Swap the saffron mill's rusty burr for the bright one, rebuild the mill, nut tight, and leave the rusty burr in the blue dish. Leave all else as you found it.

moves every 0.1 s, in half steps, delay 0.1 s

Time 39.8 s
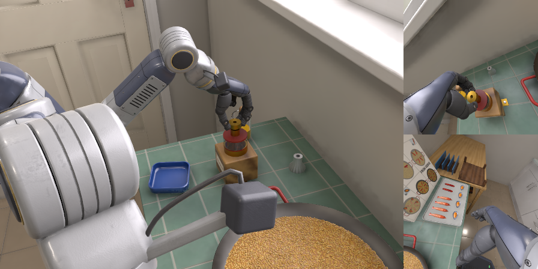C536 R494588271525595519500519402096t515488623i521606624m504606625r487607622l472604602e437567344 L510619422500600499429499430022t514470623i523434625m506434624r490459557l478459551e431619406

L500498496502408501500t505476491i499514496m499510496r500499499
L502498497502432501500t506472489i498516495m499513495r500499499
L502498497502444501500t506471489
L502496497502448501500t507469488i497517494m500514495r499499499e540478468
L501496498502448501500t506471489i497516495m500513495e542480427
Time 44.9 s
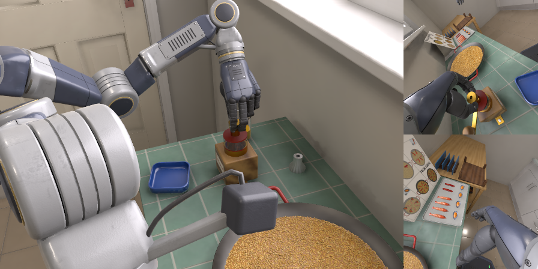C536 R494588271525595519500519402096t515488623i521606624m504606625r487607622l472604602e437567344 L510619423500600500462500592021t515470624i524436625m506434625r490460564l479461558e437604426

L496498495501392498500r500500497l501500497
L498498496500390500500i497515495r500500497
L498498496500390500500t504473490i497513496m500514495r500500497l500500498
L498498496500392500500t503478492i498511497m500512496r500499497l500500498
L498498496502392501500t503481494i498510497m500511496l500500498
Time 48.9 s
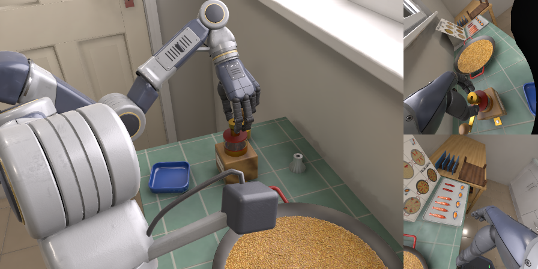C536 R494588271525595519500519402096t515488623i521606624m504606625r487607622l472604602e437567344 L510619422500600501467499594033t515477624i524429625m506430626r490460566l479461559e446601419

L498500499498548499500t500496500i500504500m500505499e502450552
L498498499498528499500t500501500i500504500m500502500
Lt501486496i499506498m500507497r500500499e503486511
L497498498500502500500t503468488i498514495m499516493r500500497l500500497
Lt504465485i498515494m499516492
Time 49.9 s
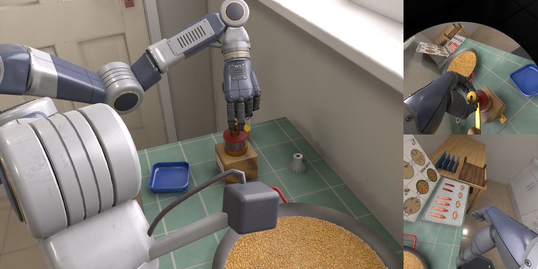C536 R494588271525595519500519402096t515488623i521606624m504606625r487607622l472604602e437567344 L510619423500600500488500599020t514470624i523435625m505436625r491460560l479460555e443597428

L496498495500408500500t504476492i499511497m501512495l500500498
L496498495500394500500t504479493i499509498m501510496r500499498l500499498
L496498495500390500500t503483495i499507498m500509497l500499498
L494498494500390500500t503486496i499505498m500508497
L494498494500390500500t503489497m500507497r499499499l500499499
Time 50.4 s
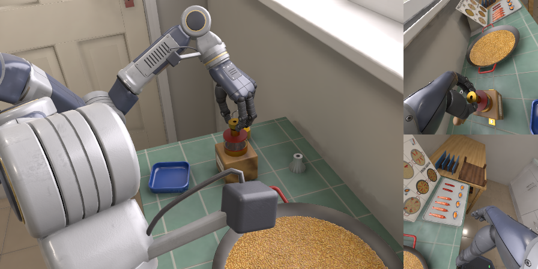C536 R494588271525595519500519402096t515488623i521606624m504606625r487607622l472604602e437567344 L510619422500600500415500553021t513471624i524435625m506435625r491459557l479459552e429614419

L497498494502390501500t504489497i499505499m500508497
L497498494502390501500t505485496i499508498m500511496r499498499
L497498494500390500500t505476492i498513497m499515494
L497498494500390500500t505473490i498514495m499517493
L498498492502390501500t505475490m500516493
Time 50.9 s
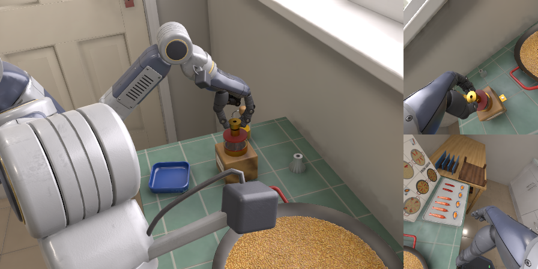C536 R494588271525595518500519402096t515488623i521606624m504606625r487607622l472604602e437567344 L510619422500600499411500455021t515470624i523434625m505435625r490458556l478458551e429619408

L500498493502390501500t504477492i498514496m500515494
L500496493502406501500t504479492i498513496m500514494
L500496493502426501500t503480493i499512497m500513495
L499496495502436501500t503482494i499511497m500512495e543476470
L500494496500440500500t503484495i499510497m500511496e545480431
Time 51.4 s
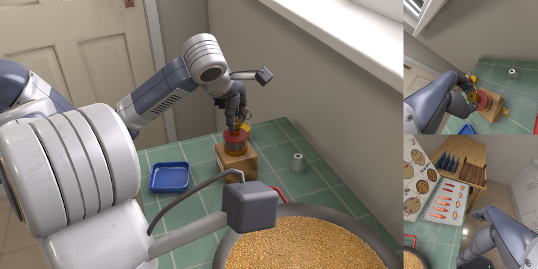C536 R494588271525595518500519402096t515488623i521606624m504606625r487607622l472604602e437567344 L510619422500600500476500403021t515470624i524434625m506435625r490457556l478458551e441613401

L500494496500438500500t502485496e549476396
L500496496502434501500t502486496i498508498m500509497e550464390
L500496496502434501500t502488497i499506498m500508497e551450405
L499496495502438501500t501494499i500503500m500503499e547440423
L499498495502444501500t501500500i501500500m500500499e542436439
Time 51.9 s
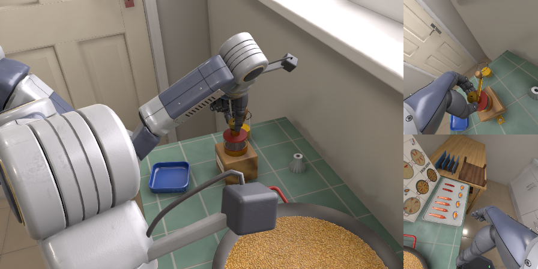C536 R494588271525595518500519402096t515488623i521606624m504606625r487607622l472604602e437567344 L510619422500600499535499406022t515471624i524434625m506435625r490457556l478458551e454603377

L500498493502478501500t500501500i500498500m500498500e522458450
L500498493500522500500t500503500i500497500m500498500e492496454
L497498494500562500500t500504500i499497500m500497500e466526455
L496498495500592500500t500506500i499496500m500495500r500502502l500501501
L497498498503604499500t500504500i499496499m500496499r500501504l501502505
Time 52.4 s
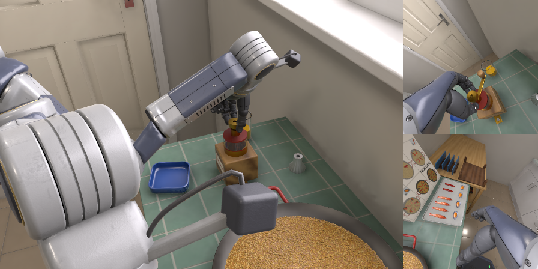C536 R494588271525595519500519402096t515488623i521606624m504606625r487607622l472604602e437567344 L510619421500600499522499402031t515475624i524429626m506430626r490458556l478458551e450604365

L497498498503606499500i500497500m500497499l500501503
L497498498500606500500i500501500m500499500r500501506l501502505
L496498500500606500500m500501500l500501504
L496498502501606498500r500501505
L496498502500606500500m500501500r500500502l500500502
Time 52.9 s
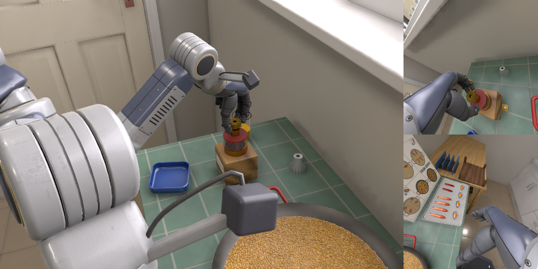C536 R494588271525595519500519402096t515488623i521606624m504606625r487607622l472604602e437567344 L510619421499600500429500429036t515478624i523428625m506427625r490460564l478461558e440615371

L496498502498606499500r500500502
L496500502498606499500
L497500501498606499500
L497498501498606499500
L497498501499602502500
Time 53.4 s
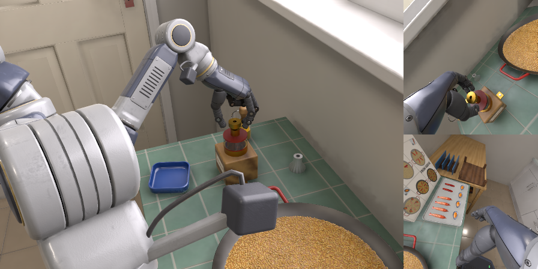C536 R494588271525595519500519402096t515488623i521606624m504606625r487607622l472604602e437567344 L510619422500600501402500521036t515478624i523428625m506428625r490460566l478461559e446612386

L497498501499598502500
L500496500498584499500e514474584
L500496500498560499500e484490595
L495500501499544502500e476492585
L494500499499538502500e481486572
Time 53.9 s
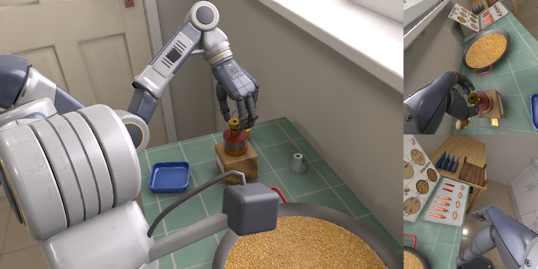C536 R494588271525595519500519402096t515488623i521606624m504606625r487607622l472604602e437567344 L510618422500600501444500583035t515478624i523428625m506428625r490460566l478461559e448606407

L497498498498538499500e488480565
L499498497498540499500t500495500i500504500m500505500e493472560
L501498498500550500500e498456563
L498498499500554500500i500504500m500505500e503446562
L497498501498538499500t500501500i500504500m500504500e504456541
